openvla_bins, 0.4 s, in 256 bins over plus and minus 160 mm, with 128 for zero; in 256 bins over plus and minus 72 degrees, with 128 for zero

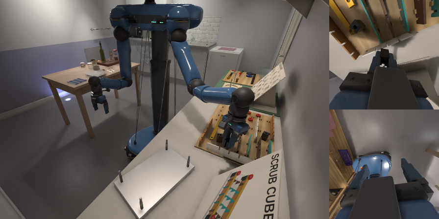R -467 5 1120, -1 85 52, -91 -23 34, 94. L 283 145 671, -1 85 53, 42 48 -77, 23. Base. Camera 1400, 1 -85 -53

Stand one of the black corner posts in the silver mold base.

128 128 128 128 128 128 255 58 136 102 129 113 118 0 128 128 128
